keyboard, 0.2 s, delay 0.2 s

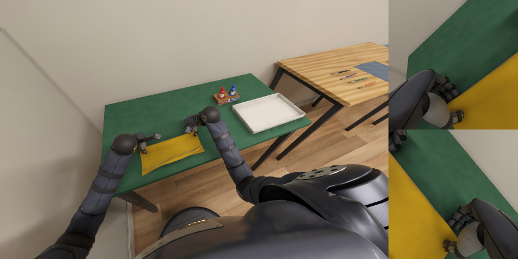R -16 556 419, 1 100 -1, -67 1 75, 27, tips 14 23 125, 21 65 125, 4 64 126, -13 64 122, -28 67 109. L -244 556 323, 0 100 -1, 33 -1 -94, 28, tips 15 -23 125, 21 -66 125, 4 -65 125, -12 -66 121, -28 -67 109. Base. Head -20 52. Camera 572, 0 79 62, 100 0 0

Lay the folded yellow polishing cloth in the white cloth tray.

R> a2 w2 x20 index 0 -3 0 middle 0 -4 0 ring 0 -4 0 little 0 -3 0 L> a1 w3 x18 index 0 5 0 middle 0 3 0 ring 0 3 0 little 0 3 0
